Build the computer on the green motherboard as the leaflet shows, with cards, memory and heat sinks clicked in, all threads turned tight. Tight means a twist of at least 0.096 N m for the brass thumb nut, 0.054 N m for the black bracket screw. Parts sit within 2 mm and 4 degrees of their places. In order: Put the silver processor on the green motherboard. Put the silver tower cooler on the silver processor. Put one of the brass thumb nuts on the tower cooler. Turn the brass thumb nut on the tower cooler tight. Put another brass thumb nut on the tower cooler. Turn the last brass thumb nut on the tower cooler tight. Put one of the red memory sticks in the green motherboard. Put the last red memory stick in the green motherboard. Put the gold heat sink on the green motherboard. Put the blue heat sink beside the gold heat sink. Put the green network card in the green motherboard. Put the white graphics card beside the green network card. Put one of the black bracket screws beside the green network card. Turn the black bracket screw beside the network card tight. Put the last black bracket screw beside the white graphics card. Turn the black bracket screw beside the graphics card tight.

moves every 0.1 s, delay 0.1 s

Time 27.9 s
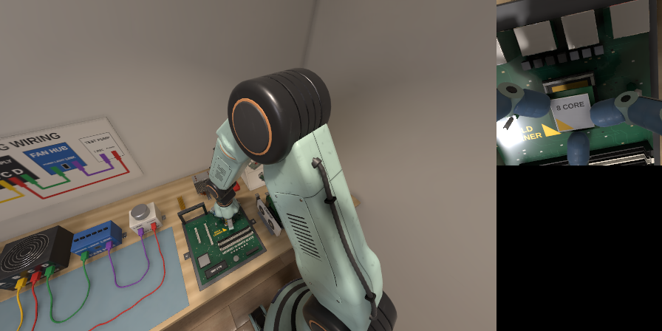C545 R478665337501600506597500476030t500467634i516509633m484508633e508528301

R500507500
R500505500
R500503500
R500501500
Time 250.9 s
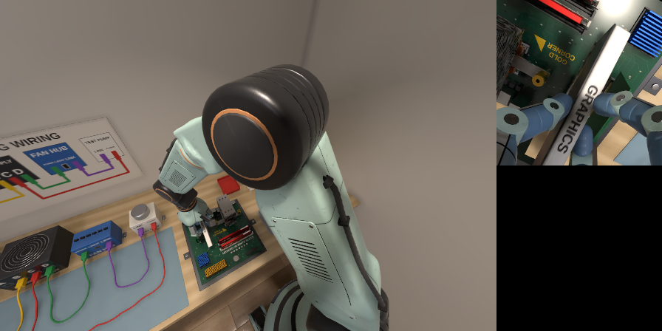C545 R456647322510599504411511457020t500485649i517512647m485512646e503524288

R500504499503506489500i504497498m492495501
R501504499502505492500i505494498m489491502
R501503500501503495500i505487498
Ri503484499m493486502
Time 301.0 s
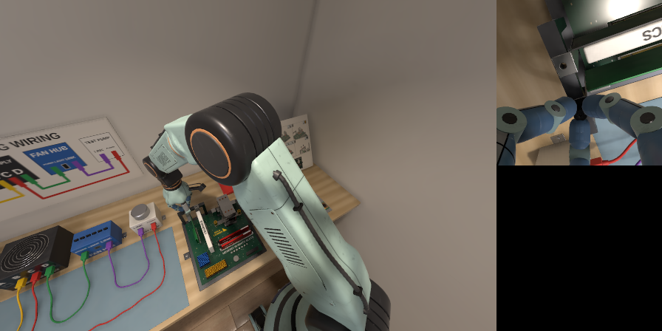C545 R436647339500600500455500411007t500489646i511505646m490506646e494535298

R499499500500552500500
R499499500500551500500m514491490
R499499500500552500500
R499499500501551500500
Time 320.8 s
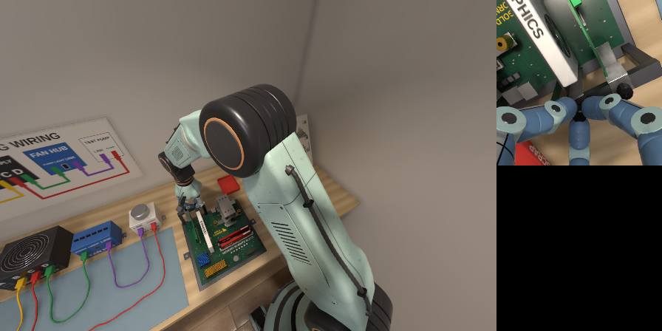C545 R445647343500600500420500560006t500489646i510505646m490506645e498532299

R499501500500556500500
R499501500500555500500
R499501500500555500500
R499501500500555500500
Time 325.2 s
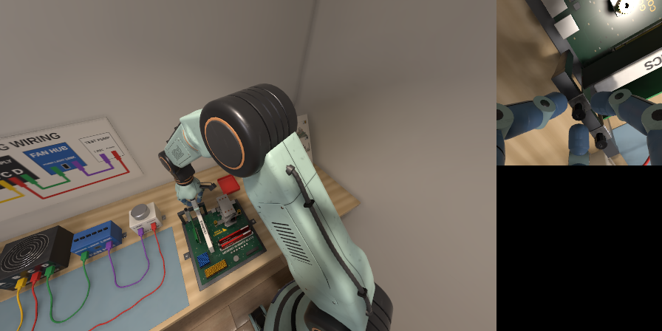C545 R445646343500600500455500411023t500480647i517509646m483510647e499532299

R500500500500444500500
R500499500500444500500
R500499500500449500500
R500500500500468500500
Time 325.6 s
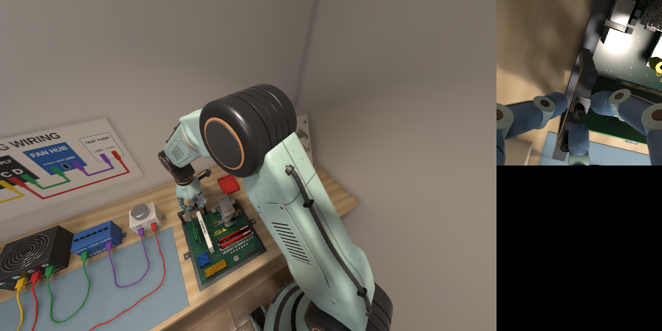C545 R445646343501600500537499407023t500480647i517509646m483510647e499532299

hold
hold
hold
R499501500500500501500t500505500i496498500m505498500
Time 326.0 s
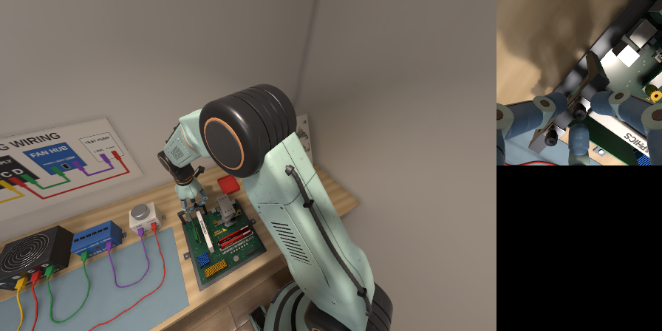C545 R445646343501600500561499421023t500480647i517509646m483510647e499532299

hold
Rt500505500i496498500m505498500
Rt500505500i496498500m505497500
Rt500505500i496498500m505497500
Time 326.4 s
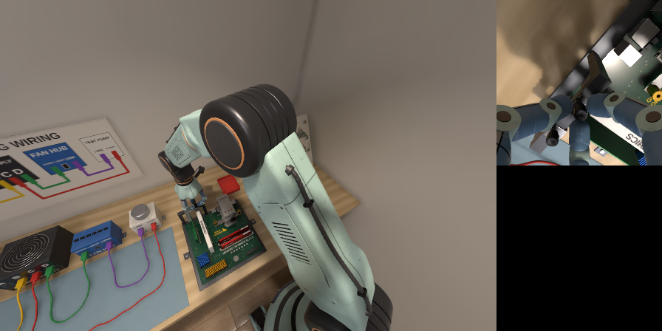C545 R444646343500600500561500421013t500486647i513507646m488508647e499532299

R500500500500504500500t500504500i496498500
R500500500500523500500t500502499i497498498m504498498
R500500500500544499500t500506496i491495495m508495494
R500500500500553499500t500510494i486493491m513492491
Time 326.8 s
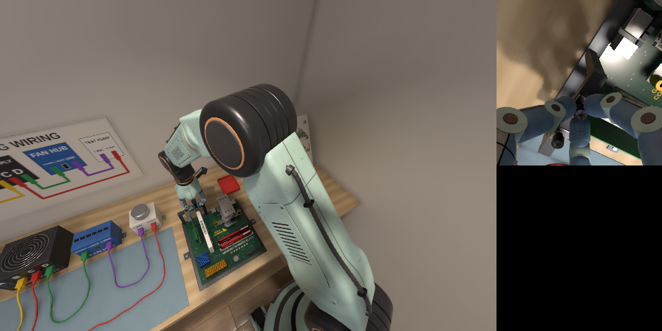C545 R444646343500600500541500409009t500488647i512506647m490506647e499532299

R500500500500555500500
R500500500500556500500
R500499500500557500500
R500499500500556500500
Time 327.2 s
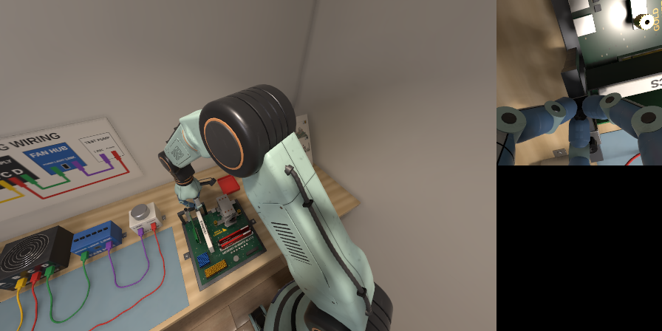C545 R444647343500600500461500408007t500489646i511505646m491505646e498532299

R500499499500556500500
R500499499500556500500
R499499499500556500500
R499499499500556500500
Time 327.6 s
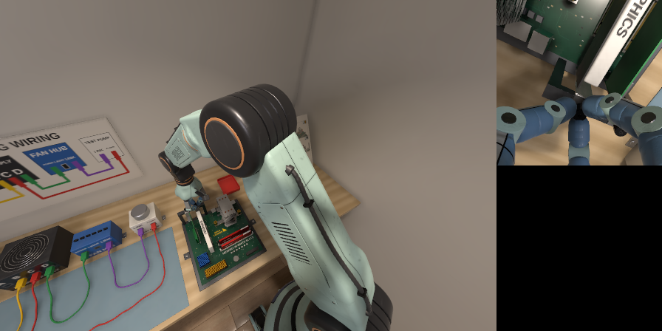C545 R445647343500600500406500467007t500489646i511505646m491505646e499532299

R499499499500555500500
R499499499500555500500
R499499499500555500500
R499499500500556500500i488495494
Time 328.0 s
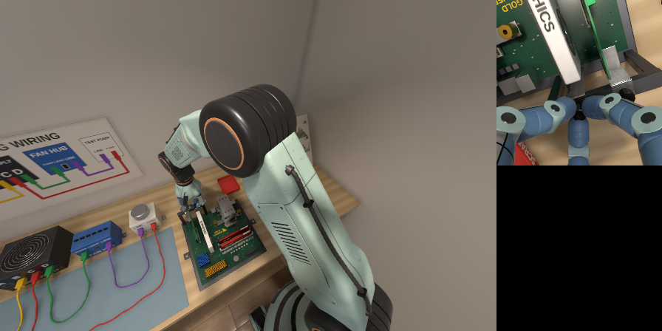C545 R445647343500600500412500547007t500489646i511505646m490505646e499532299

R499499500500556500500
R499499500500555500500
R499499500500555501500
R498499500500557501500
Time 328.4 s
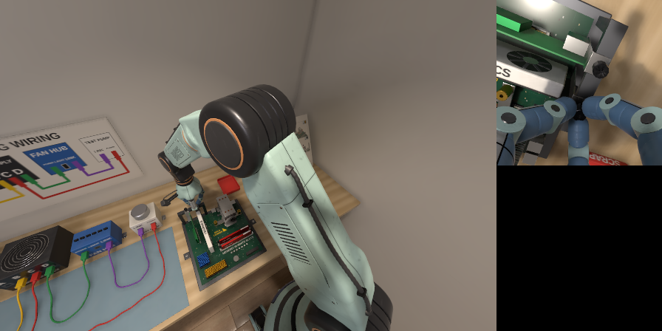C545 R445647343501600500476500597007t500489646i510506646m490505646e498532299

R498499500500555500500
R499499500500556500500
R499499500501556500500
R499499500501556500500
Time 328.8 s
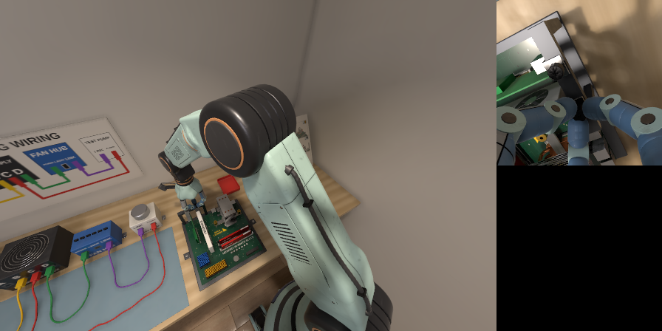C545 R445647343500600500556500583007t500489646i510506646m490505646e499532299

R499499501500555500500i489493493
R499499501500556500500
R499499501500555500500
R499499500501556500500
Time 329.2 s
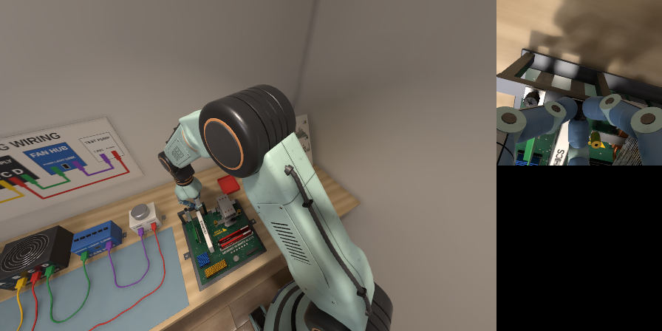C545 R445647343500600500600500505007t500489646i510506646m490505646e498532299

R499499501501552500500
R500499501500532500500
R500499500500513500500
hold
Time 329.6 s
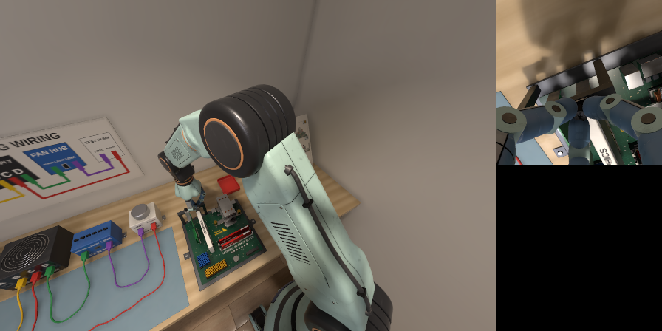C545 R445647343500600500590500456007t500489646i511506646m490505646e498532299

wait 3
R500498501
hold
hold
R500497500t500505498i494496497m507497497
R500497500500496500500t500499500i500499500m501500500
R500497500500477500500t500498500i502501500m498501500
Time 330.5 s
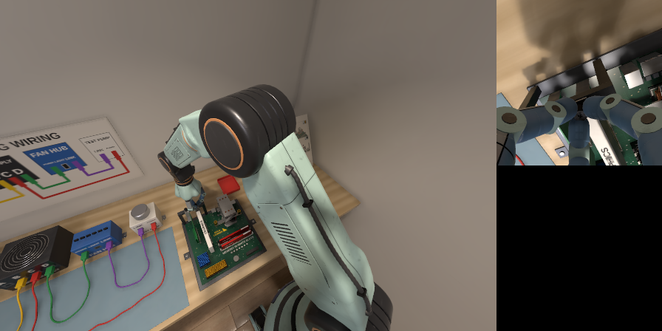C545 R445646343501600500590499456007t500489646i511506646m490506647e499532299

R500498500500456500500t500496499i503502499m497502499
R500500500500446500500t500493500i506504499m494503499
R500500500500444500500i505503500m494503499
R500500500499445500500t500496501i503502501m496502500
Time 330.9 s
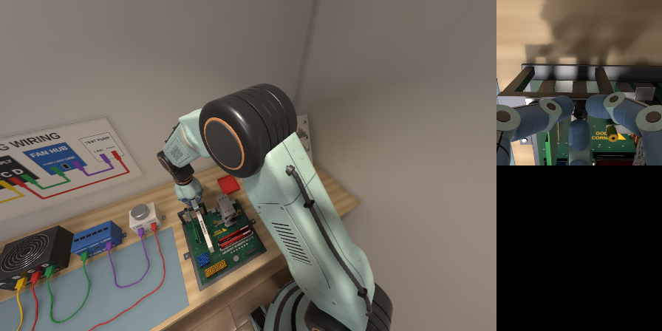C545 R444646343500600500600499509015t500485646i514508646m487508646e499532299

R500500500499444500500
R500501500500445500500
R500501500500445500500t500499500
R500500500500444500500
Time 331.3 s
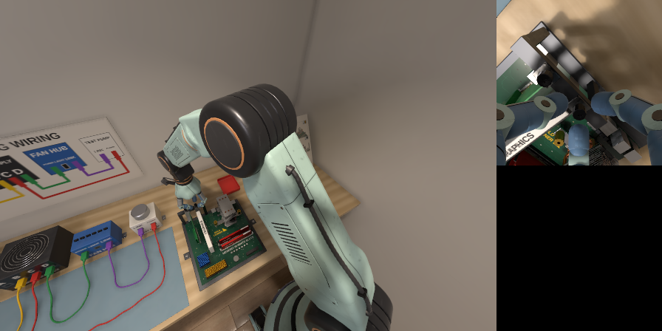C545 R444646343501600500560500580023t500481647i517510647m483510646e499532299

R500500500500445500500
R500500500499444500500
R500500500499443500500
R500500500500445500500
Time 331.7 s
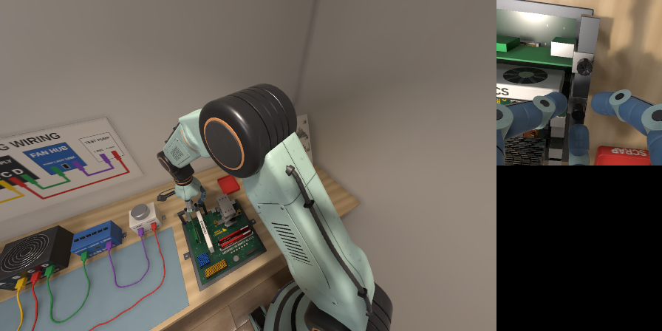C545 R444646343500600500481500598024t500480646i517510647m483510646e499532299

R500500500500445500500
R500500500500445500500
R500500500500444500500
R500500500500445500500
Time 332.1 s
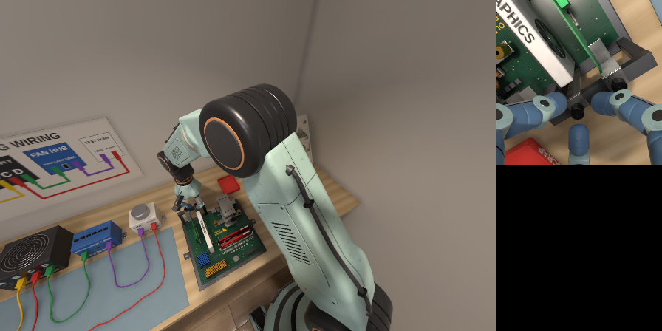C545 R444646343500600500414500552024t500480646i517510647m483510646e499532299

R500500500500444500500
R500500500500444500500
R500500500500444500500
R500500500500444500500
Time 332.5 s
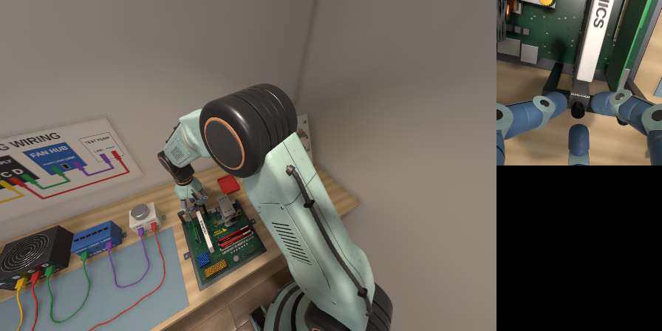C545 R444646343500600500404500472024t500480646i517510647m483510646e499532299

R500500500500444500500
R500500500500443500500
R500500500500443500500
R500500500500444500500
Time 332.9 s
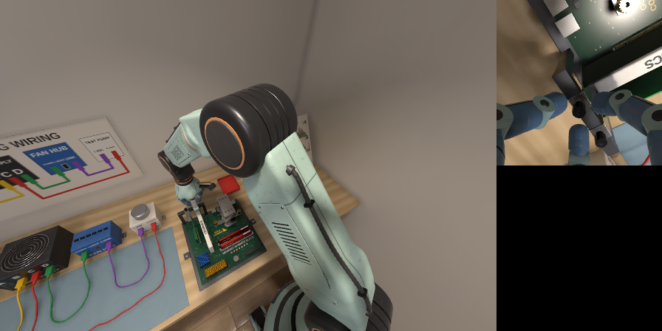C545 R444646343500600500456500410024t500480646i517510647m483510646e499532299

R500500500500445500500
R500500500500444500500
R500501500500449500500
R500501500500467500500
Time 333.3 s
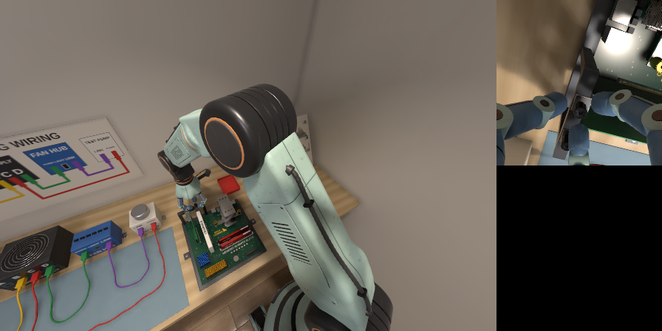C545 R444646343500600500538500407024t500480646i517510647m483510646e499532299

R500500500
hold
hold
hold
hold
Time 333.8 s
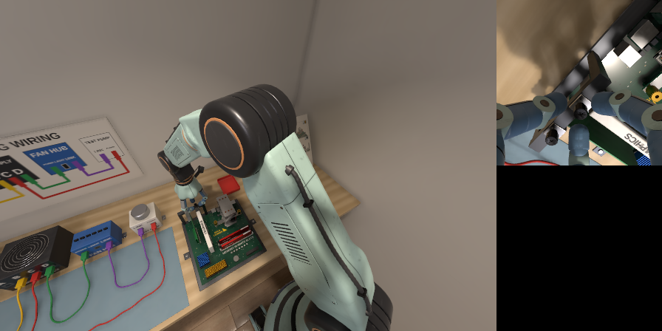C545 R444646343500600500562500422024t500480646i517510647m483510646e499532299

hold
R500501500
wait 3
Rt500505500i496497500m503498501
hold
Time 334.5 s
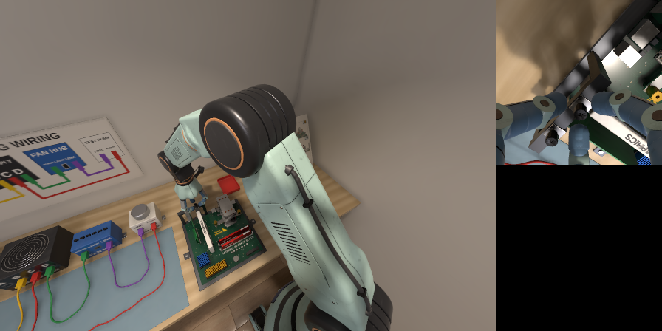C545 R444646343500600500562500422023t500480646i517510647m483510646e499532299

R501500501t500505500i495497500m504498500
Rt500505500i495497500m505497500
Rt500505500i495497500m505497500
Rt500504500m505498500
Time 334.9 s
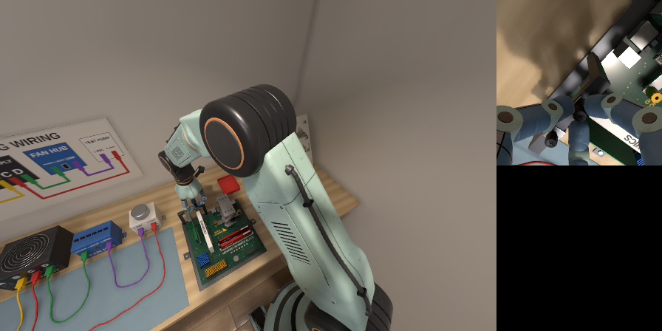C545 R445646344500600500562500422011t500487647i512506647m487507647e499532299

Rt500502498i496498497m504498497
Rt500506496i491495494m509495494
Rt500509494i486492491m513492491
Ri487493492m513493492
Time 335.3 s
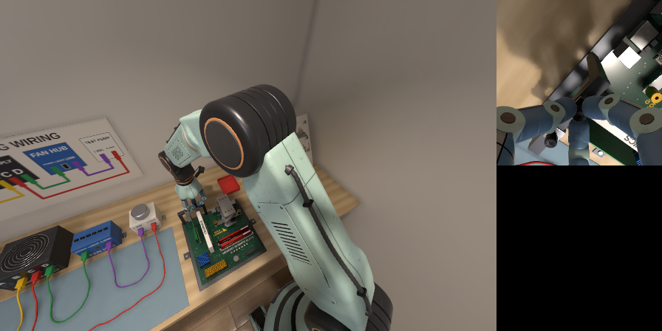C545 R445647344500600500562499422007t500489645i510505646m489506646e499532299

Rt500508496
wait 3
R499499500500512500500
R499499500500534500500
R500499500501550500500
R500499500501555500500
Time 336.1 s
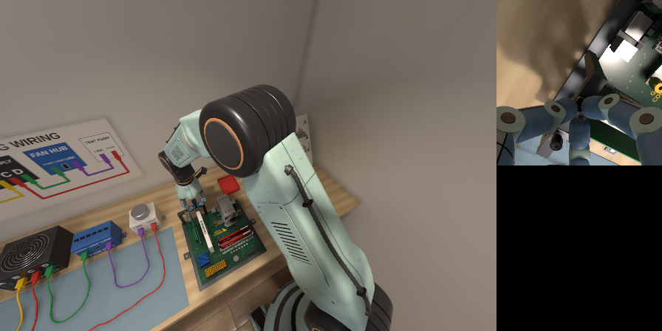C545 R445647344500600500543499410007t500489645i510505646m490506646e498532299

R499499500500555500500
R499499500500556500500
R499499500500555500500i486494492m511492493
R499499500500555500500
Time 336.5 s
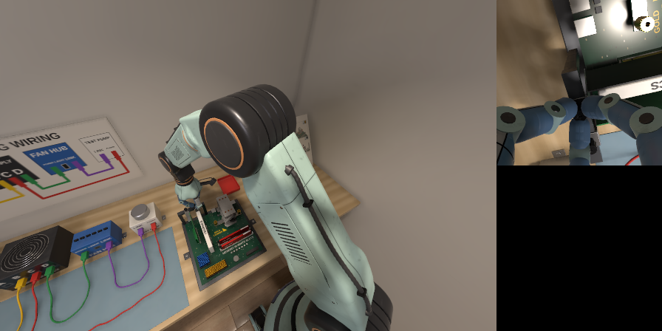C545 R445647343500600500462500408007t500489645i510505646m490506646e498532299

R499499500500555500500
R499499501500555500500
R499499501500556500500
R499499501500555500500
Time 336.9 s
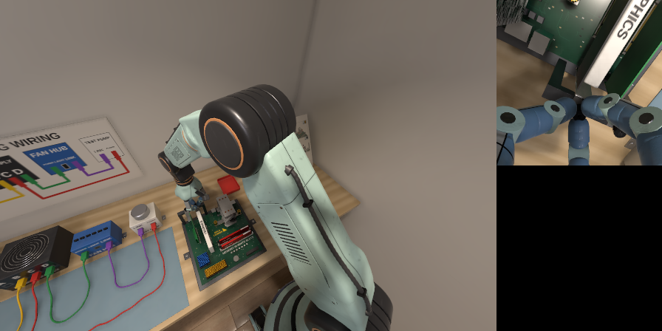C545 R445647343501600500406500466007t500489646i510505646m490505646e498532299

R499499501500556500500
R500499501501556500500
R500499501501556500500
R499499501500555500500
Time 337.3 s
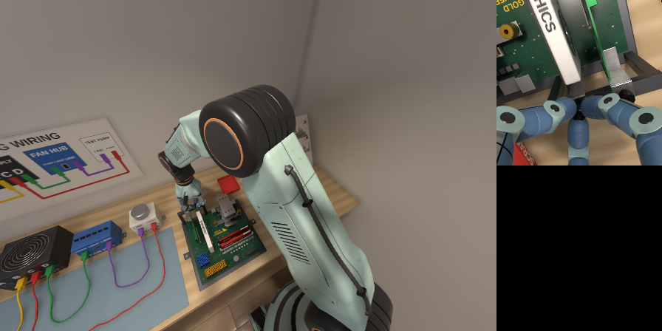C545 R445647343501600500411501546007t500489646i510505646m490505646e498532299

R500499501500555501500
R500499501500556501500
R500499500500556500500
R500499500500555499500
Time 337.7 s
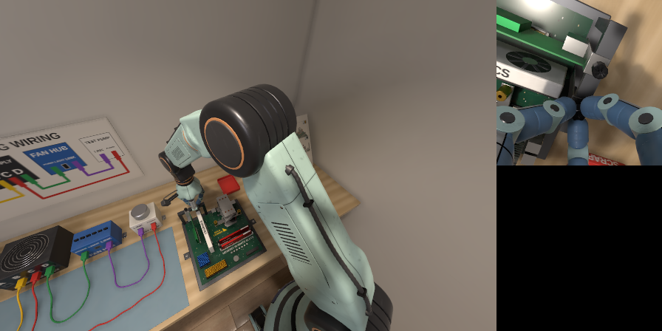C545 R445647344500600500475500597007t500488646i510504646m489505646e499532299

R500499500500556500500
R500499500501557500500
R500499500501556500500
R500499500500555500500
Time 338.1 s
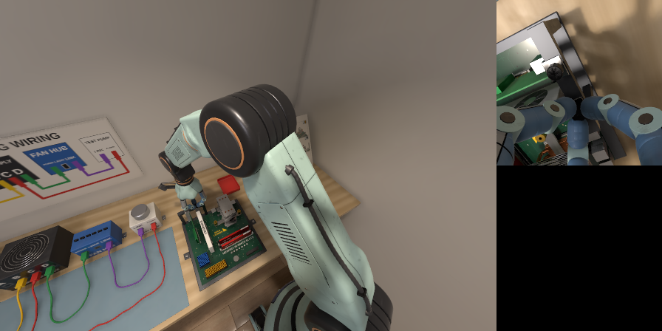C545 R445647343500600500555500584007t500488646i510505646m489505646e499532299

R500499500500556500500
R500499500500555500500
R500499500500556500500
R500499500500556500500
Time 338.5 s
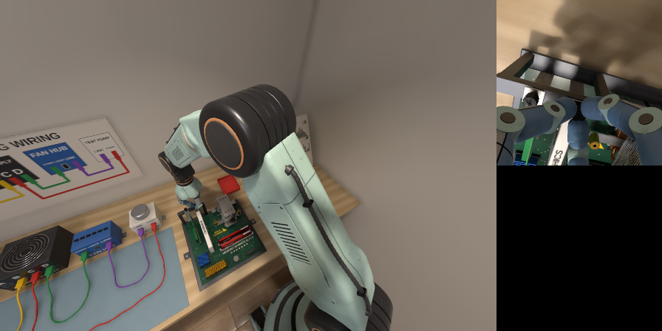C545 R445647343500600500599500517006t500489646i510505646m489505646e499532299

R499499500500544500500
R499499500500521500500
hold
hold
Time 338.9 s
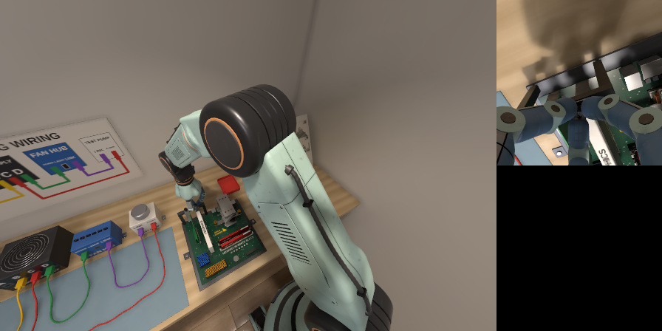C545 R445647343500600500591500458006t500489646i510505646m489505646e499532299

R500498500500500500500t500507497i490495495m508495495
R500497500500496500500t500502499i497498498m503498498
R500498500500477500500t500499500i501500500m499500500
R500498500500456500500t500497500i503501500m498501500
